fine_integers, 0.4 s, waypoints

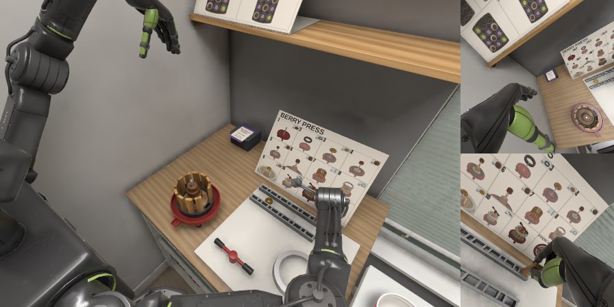R 634 -411 959, 0 1 -100, 100 -9 0, 0, tips 15 37 124, 16 57 125, 7 44 68, -10 40 60, -21 40 55. L 499 92 1440, -22 -3 -97, -97 -9 23, 96, tips 15 12 123, 21 -106 124, 4 -106 125, -13 -107 122, -28 -104 102. Base. Camera 107 -417 1651, 58 43 -69, 58 -81 -2
63409,-41125,95873,-23156,-21207,-96,0,1539,3678,12391,1650,5678,12525,664,4392,6792,-998,4016,6047,-2094,4012,5458,49948,9187,143960,21834,-19973,-2157,9600,1509,1198,12309,2111,-10565,12424,396,-10619,12530,-1255,-10691,12154,-2815,-10436,10223,0,0,0

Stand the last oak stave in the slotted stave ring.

63419,-40975,99551,-23156,-21206,-95,41,1628,4684,12062,1797,4689,12164,667,4398,6350,-998,4116,5747,-2132,4085,5149,49940,9212,143946,21773,-20055,-2211,9600,1505,1195,12310,2112,-10563,12425,396,-10616,12531,-1257,-10692,12153,-2817,-10435,10224,1,-5,3
